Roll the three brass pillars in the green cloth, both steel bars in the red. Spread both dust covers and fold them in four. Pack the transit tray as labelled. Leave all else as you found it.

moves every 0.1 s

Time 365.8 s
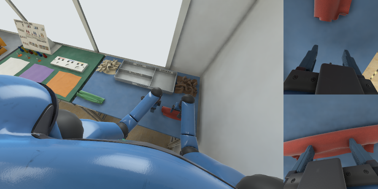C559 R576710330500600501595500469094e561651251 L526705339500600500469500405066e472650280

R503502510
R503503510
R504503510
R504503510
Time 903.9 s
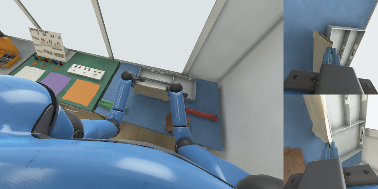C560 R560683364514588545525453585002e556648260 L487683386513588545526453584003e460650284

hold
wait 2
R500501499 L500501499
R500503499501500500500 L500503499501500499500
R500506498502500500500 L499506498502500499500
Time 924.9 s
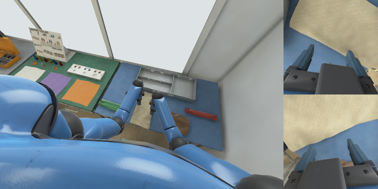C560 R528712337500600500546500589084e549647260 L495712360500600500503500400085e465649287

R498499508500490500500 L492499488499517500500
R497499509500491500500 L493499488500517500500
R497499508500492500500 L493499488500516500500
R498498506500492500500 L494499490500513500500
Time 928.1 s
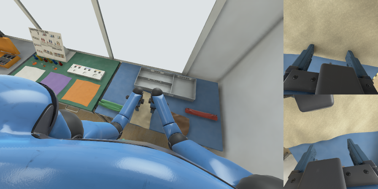C560 R527711342500600500529500596084e548645265 L495725352500600500471500404085e463651281

L500501500
hold
L500501500500500500497
L500501500500500500490
L500501499500500500497
L500501500500500500490
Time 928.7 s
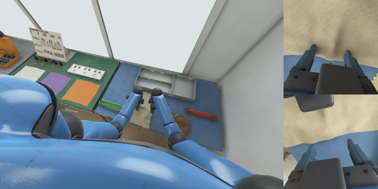C559 R527711342500600500529500596084e548645265 L495725352500600500471500404076e463651281

L500500500500500500509
L499500500
L497501500
L494501501
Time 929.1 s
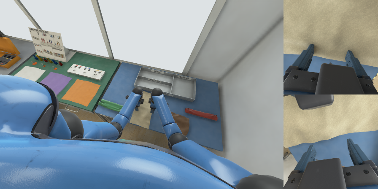C560 R527711342500600500529500596084e548645265 L494725353500600500471500404084e463651281

L491501502
L490500503
L490500503
L490501503
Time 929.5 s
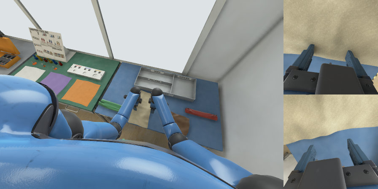C560 R527711342500600500529500596084e548645265 L491725354500600500471500404084e462651281

L490501503
L490500503
L490500503
L490501503
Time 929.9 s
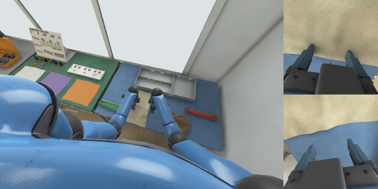C559 R527711342500600500529500596084e548645265 L486725355500600500471500404084e461651281

L490501503
L490501502
L491500502
L492501502
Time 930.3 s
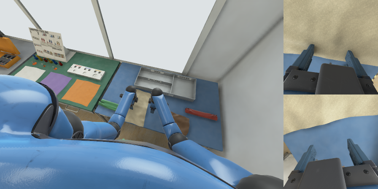C559 R527711342500600500529500596084e548645265 L482725356500600500471500404084e460651281

L494501502
hold
hold
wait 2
R499501500500500501500
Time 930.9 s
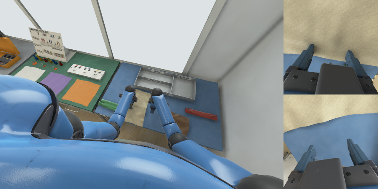C559 R527711342500600500529500596084e548645265 L481725357500600500471500404084e460651281

R498502500501500503500
R497504501502500507500
R496506501503500509500
R496508501504500512500
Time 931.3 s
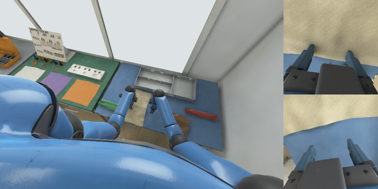C559 R525714342489599503529500596084e549646263 L481725357500600500471500404084e460651281

R495509502505500514500
R494510502505500515500
R493510501504500515500
R494509502504500515500
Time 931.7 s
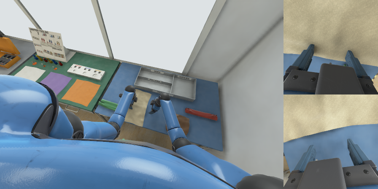C559 R522718343467594510529500596084e553648260 L481725357500600500471500404084e460651281

R494509502505500515500
R495508501504500513500
R496505501503500510500
R497503501503500507500
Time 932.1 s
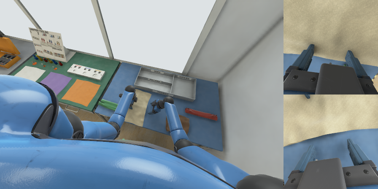C559 R520721344451586515529500596084e555649259 L481725357500600500471500404084e460651281

R498503501502500505500
hold
hold
hold
hold
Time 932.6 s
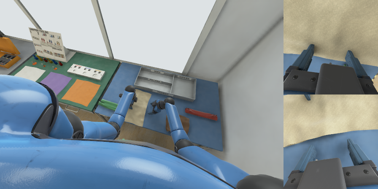C559 R520722344448584516529500596084e556649258 L481725357500600500471500404084e460651281

R499498500499500498500 L500500500
R498496500499500497500 L500498500
R497493501499500494500 L500496500
R496491501498500492500 L500495501
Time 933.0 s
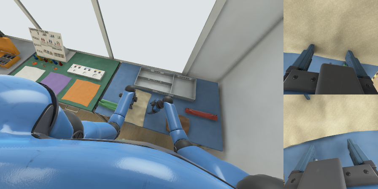C560 R519719344454588514529500596084e555649258 L481724356500600500471500404084e460651281

R495489502497500490500 L499494500
R494489502496500490500 L499493500
R492491502497500489500 L499494500
R491494502497500489500 L499496501
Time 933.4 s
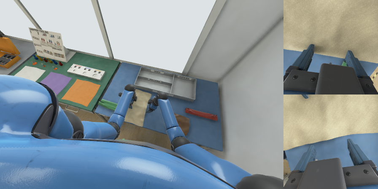C560 R516715345468594510529499596084e551647261 L481721357500600500471500404084e460651280

R489497503497500489500 L498498501
R487500503497500489500 L497499502
R486500504497500489500 L497499502
R486500504497500489500 L497499501
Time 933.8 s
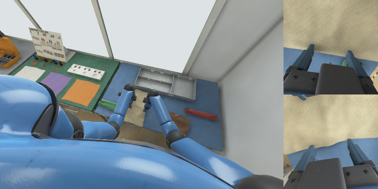C560 R511715347485599506529499596084e545644267 L480721357500600500471500404084e460651281

R486501504497500489500 L497499501
R487502503497500489500 L497500501
R490503503498500492500 L498501501
R493505502498500495500 L499502501
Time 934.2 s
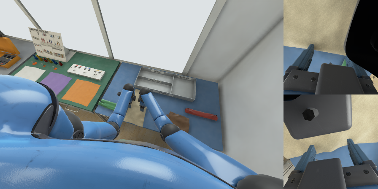C560 R506717348499600502529499596084e538638275 L479721358500600500471500404084e460651281

R496507501499500497500 L500503500
R498508500 L500504500501500501500
R499509500 L500504500
R499509500 L500504500500500500500
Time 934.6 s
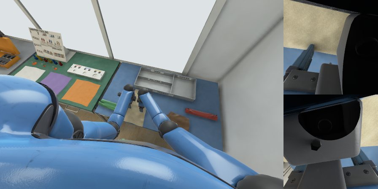C560 R505720348501600501529499596084e535636278 L478723358499600500471500404084e459651281

R499509500 L500504500
R498508500 L500504500
R498505501 L500503500
R499503500
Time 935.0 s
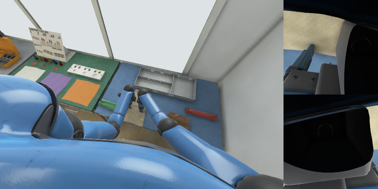C560 R504723349500600501529499596084e534634280 L479724358500600500471500404084e460651282

R500502500 L500500500
hold
hold
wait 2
R500501500 L500501500
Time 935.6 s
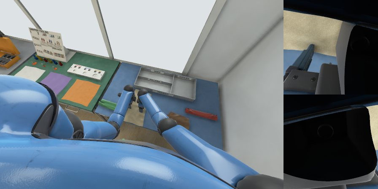C560 R504724349500600501529499596084e534633281 L478724358500600500471500404084e460651282

R500502500 L500502499
R500503500 L500502499
R500503500
R500504500 L500503500
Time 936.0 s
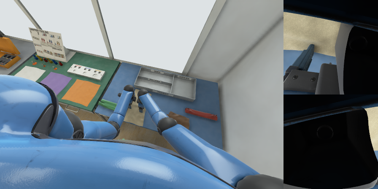C559 R504725349500600501529499596084e534633282 L478725358500600500471500404084e460651282

hold
hold
R501504499500500500496 L500504500500500500496
hold
R501504500500500500496 L500504500500500500495
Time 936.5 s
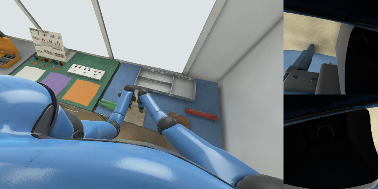C559 R504725349500600501529499596084e534632283 L479725359499600500471500404081e460651283

hold
R500504499500500500497
hold
R501505499500500500497 L499503499500500500495
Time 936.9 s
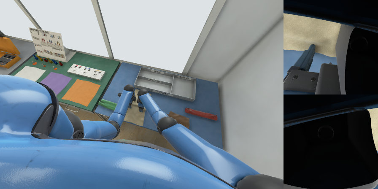C559 R504725349500600501529499596078e533632283 L479725359500600500471500404080e460651283

hold
R501504499 L500504500
hold
R501504499500500499495 L500504500500500500495
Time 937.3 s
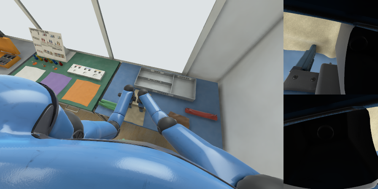C559 R504725349500600501529499596071e534632283 L479725359500600500471500404070e460651283

hold
R501505500500500500497
hold
R501504499500500500497 L499503500500500500495
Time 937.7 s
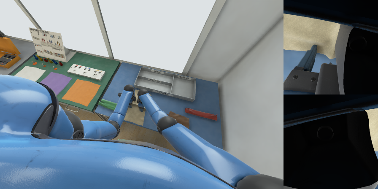C559 R504725350500600501529499596065e533632283 L479725359500600500471500404066e460651283

hold
L500504500500500500497
hold
R501505499500500500495 L500504499500500500497
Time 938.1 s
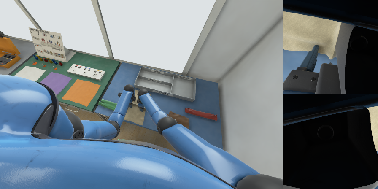C559 R504725349500600501529499596061e533632283 L479725359500600500471500404060e460651283

hold
R501504499500500500497 L500503500
hold
R501504499500500500497 L500504500500500500495
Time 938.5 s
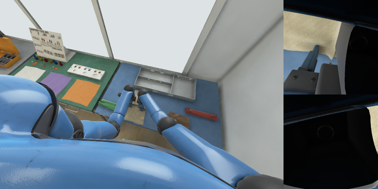C559 R504725349500600501529499596055e534632283 L479725359500600500471500404055e460651283

hold
R501504499500500499494 L499504499500500500495
hold
R501505499500500500500 L500504499500500500497
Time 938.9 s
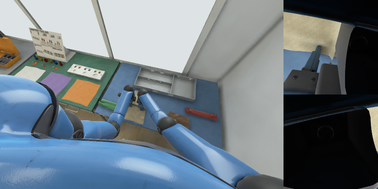C559 R504725349501600501529498596050e533632283 L478725359500600500471500404048e460651283

hold
R501504499500500500495 L500504500500500500497
hold
R501505499500500500494 L500504500500500500495
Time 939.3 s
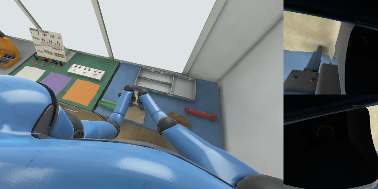C559 R504725349500600502529498596040e534633283 L479725359500600500471500404041e460651283

hold
R501504499 L499504500500500501497
hold
R501504499499500500495 L500504500500500500497
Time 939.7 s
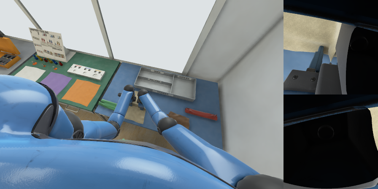C559 R504725349500600502529498596035e534633282 L479725359500600500471500404035e460651283

R501505499
R501505499500500500494 L499504499500500500495
R501504499
L500504499500500500497
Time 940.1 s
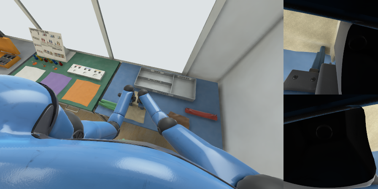C559 R504725350500600502529498596030e534633282 L478725359500600501471501404028e460651283

L500504500500500500490
R501505498499500499495 L500504500500500500497
hold
R501504498
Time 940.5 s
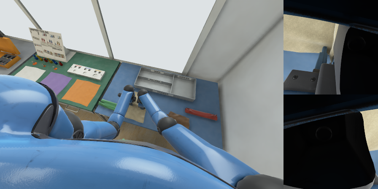C559 R504725350501600502529498596026e533632283 L479725359500600501471501404021e460651282

hold
R501504498499500500497
R501505498499500500496
R501505498499500500496 L499504499500500500495
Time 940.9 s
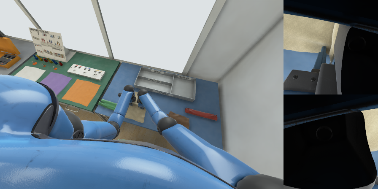C559 R504725350500600502529498596020e533632283 L479725359500600501471501404025e460651282

R501504498
hold
hold
hold
hold
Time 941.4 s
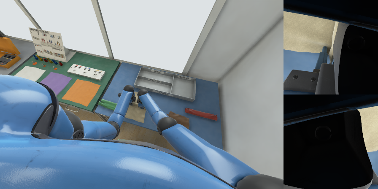C559 R504725349500600502529498596020e533632283 L479725359500600501471501404020e460651282

R501505498500500500495 L500503500500500501495
hold
R501505498499500500494
L499504500
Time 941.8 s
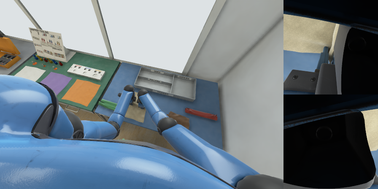C559 R504725350500600502530498596016e534633282 L479725359499600501471501404015e460651282

R501504498499499500492 L499504500499500500492
R501504498499499500492 L500504500499500500492
R501505499 L500504500500500500500
hold
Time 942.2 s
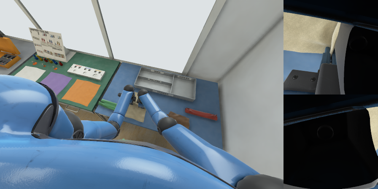C559 R504725349500600502529498596008e534632283 L479725359500600500471500404007e460651283

R501504499
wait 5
R501505499
hold
R501504499
L500505500
hold
L500504500
hold
R501505499
hold
hold
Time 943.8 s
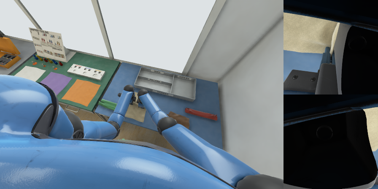C559 R504725349500600502529498596008e534632283 L478725359500600501471500404007e460651283

R501504499
hold
hold
hold
hold
R501505499
hold
R501504499
hold
hold
hold
R501505499
hold
R501504499
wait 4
R501505499
hold
R501504499
hold
hold
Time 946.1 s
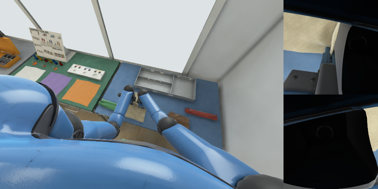C559 R504725349500600502529498596008e534632283 L478725359500600501471500404007e460651283

hold
R501505499
hold
R501504499
hold
hold
hold
R501505499
hold
R501504499
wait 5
R501503499 L500503500
R501502499 L500502500
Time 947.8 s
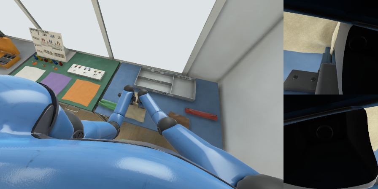C559 R504725349500600502529498596008e534633282 L478725359500600500471500404007e460651282

R501501499 L500501500
R501500499499500500500 L500499500
R501499499 L500498500
R500497499 L500497500
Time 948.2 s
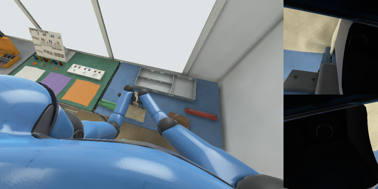C560 R504724348500600501529499596007e534633281 L478724358500600500471500404007e460651281

R500494499 L500494500
R500492500499500500500 L500492499
R501491500 L499491499
R501490500 L499490499
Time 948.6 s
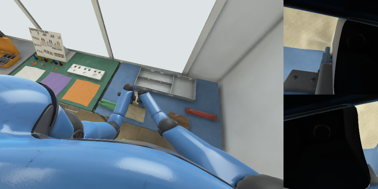C560 R504720349500600500529500596007e535634280 L478721358500600500471500404007e459651281

R501491499 L500490500
R501492500 L500491500
R501494500 L500494500
R501496500 L499496499
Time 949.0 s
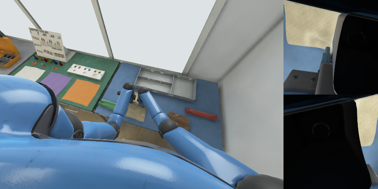C560 R505717349500600500529500596007e535635279 L478717358500600500471500404007e459651280

hold
hold
hold
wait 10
R500498500 L500499500
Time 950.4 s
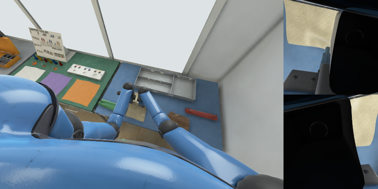C560 R505717349500600500529500596007e536635279 L478717358500600500471500404007e459651280

R500497500 L500497500
R501495499 L500494500
R501493499 L500492499
R502490500 L500490499
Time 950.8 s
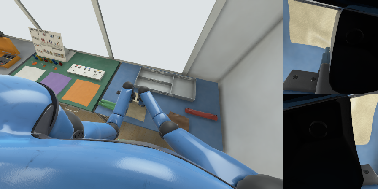C560 R505714348500600500529500596007e536636278 L478714358500600500471500404007e459651280

R502488500 L500489499
R502488500501500500500 L500488499
R502488500 L500488499501500500500
R503487500502500499500 L501487500502500499500
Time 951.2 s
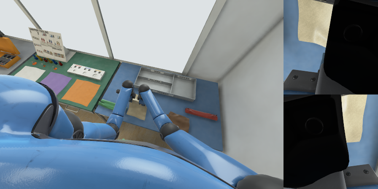C560 R506709349500600501529499596007e537638276 L478709357500600502471501404007e459651279

R504487500 L502487499503500499500
R504487500503500499500 L503486499503500499500
R504487500504500498500 L503487499503500499500
R504489499503500498500 L503489499503500499500
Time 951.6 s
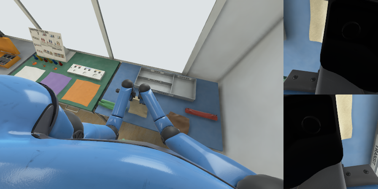C560 R507703349502600506529493596007e538640272 L480703357502600506471506404007e458652277

R503491500502500499500 L503491500
R502494500 L502493500502500500500
R501496500501500500500 L501496500
L500498500
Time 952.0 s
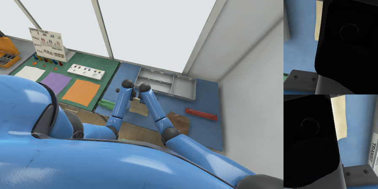C560 R508701349502600508529492595007e539641271 L480701357502600509471509405007e458652275

hold
hold
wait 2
R501498500 L500498500501500499500
R502496499501500499500 L502497500
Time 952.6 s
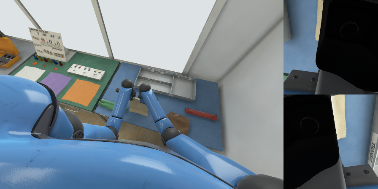C560 R508700349502600508529491595007e539641271 L481700357503600509471510405007e458652275

R504494498503501499500 L503494499502500499500
R505492498504500499500 L505491498503500499500
R506489498504500499500 L506489497504500499500
R507487498504500498500 L507488498505500499500
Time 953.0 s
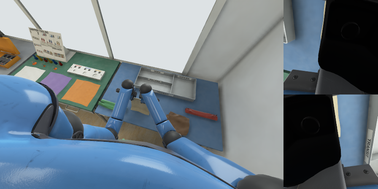C560 R510696348504599514529485595007e540643267 L483696356504599514472515405007e458653273

R509487498505500498500 L508487499505500499500
R509488498505500498500 L509488498505500498500
R511489499505500498500 L510489498505500498500
R512490499505500498500 L512489499506500498500
